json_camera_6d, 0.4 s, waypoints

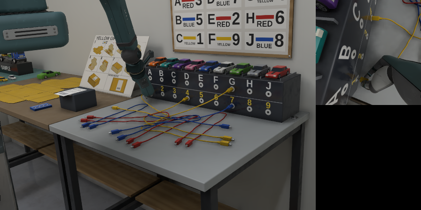R -46 -54 1514, -2 24 97, 43 88 -20, 1, tips 16 35 124, 16 57 126, 7 45 63. Base. Camera 407, -7 -96 -28
{"arm": {"position": [-0.046, -0.054, 1.514], "rotation": [0.901, -0.416, 0.123, 0.433, 0.878, -0.204], "gripper": 0.001, "thumb": [0.016, 0.035, 0.124], "index": [0.016, 0.057, 0.126], "middle": [0.007, 0.045, 0.063]}, "base": [0.000, 0.000, 0.000]}

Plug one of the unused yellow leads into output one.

{"arm": {"position": [-0.042, -0.057, 1.518], "rotation": [0.922, -0.372, 0.109, 0.387, 0.889, -0.246], "gripper": 0.001, "thumb": [0.018, 0.051, 0.119], "index": [0.019, 0.040, 0.119], "middle": [0.007, 0.045, 0.063]}, "base": [0.000, 0.000, 0.000]}
